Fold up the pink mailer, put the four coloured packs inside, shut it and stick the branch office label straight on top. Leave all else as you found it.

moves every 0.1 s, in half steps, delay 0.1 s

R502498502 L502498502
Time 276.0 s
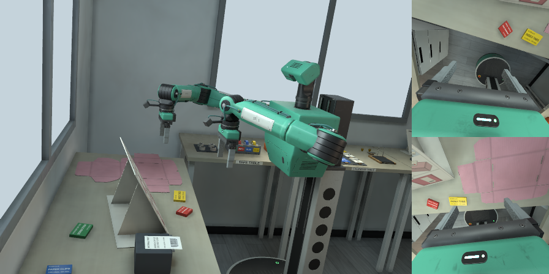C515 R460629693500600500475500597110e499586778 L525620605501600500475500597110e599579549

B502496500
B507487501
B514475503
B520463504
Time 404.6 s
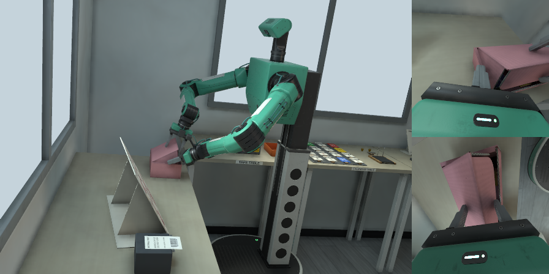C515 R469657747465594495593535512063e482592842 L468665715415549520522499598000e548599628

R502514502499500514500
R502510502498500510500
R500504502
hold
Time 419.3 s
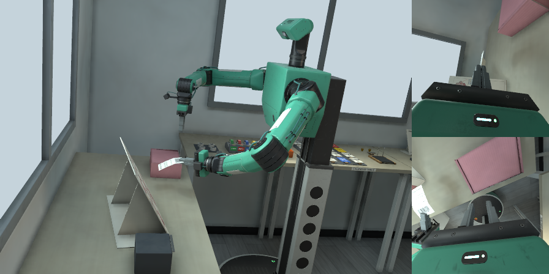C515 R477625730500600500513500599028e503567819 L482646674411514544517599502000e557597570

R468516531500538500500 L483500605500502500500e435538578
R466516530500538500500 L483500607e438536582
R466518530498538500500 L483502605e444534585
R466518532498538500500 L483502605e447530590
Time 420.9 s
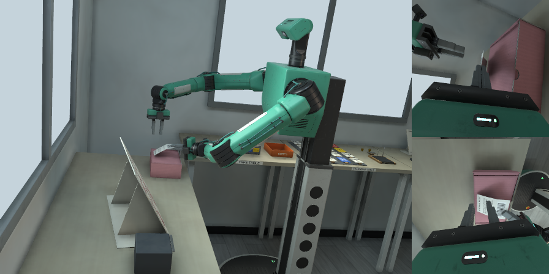C515 R445642756502600495596500529028e509575826 L469653747412514545517599502000e528619633

R485508514500518502500
R495500503500506502500
hold
hold
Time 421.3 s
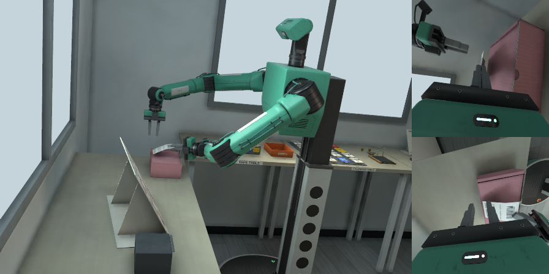C515 R441644760501600494599500513028e509576826 L469653747412514546517598502000e528619633

R504498499
hold
L501500496
L501500494
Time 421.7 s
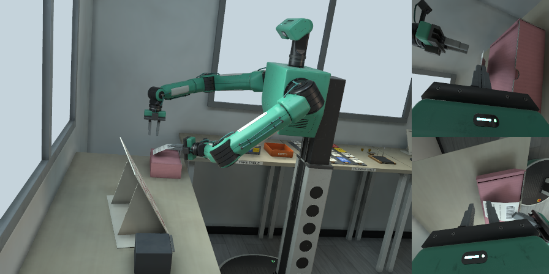C515 R441644760500600494599500514028e509576826 L469654747412514546517599502000e528619633

hold
hold
hold
R516508481 L504510499
R531520461 L506522499
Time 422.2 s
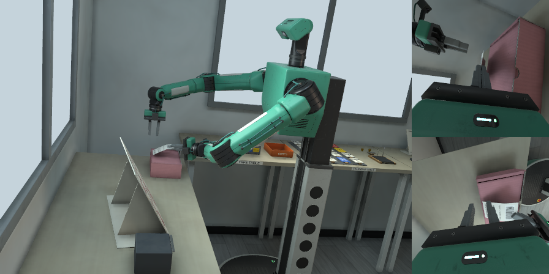C515 R441644760500600494599500514028e509576826 L468654746412514546517599502000e528619633

R549532442 L508526499
R557542433 L511526498
R553552443 L513526498
R542558461 L512524500e505506507
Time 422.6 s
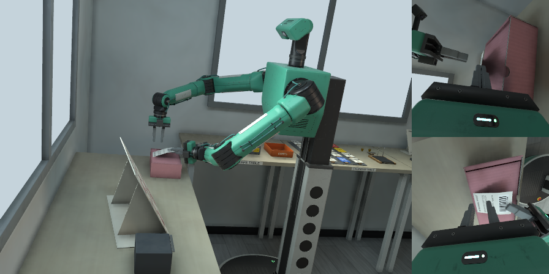C515 R450651749500600495599500514028e508580823 L470659746412514546517598502000e531622634

R526556482 L510524500
R513550494 L506522499
R506540499 L506514499
R504530499
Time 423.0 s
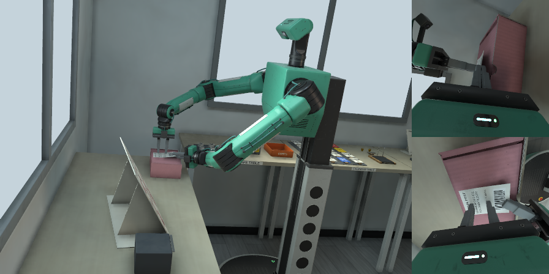C515 R456664744501600495599500514028e509587820 L471665747412514546517599502000e532624635

R502520498 L502498498
L502492498500502500510
L502492498500502502509
L504500499
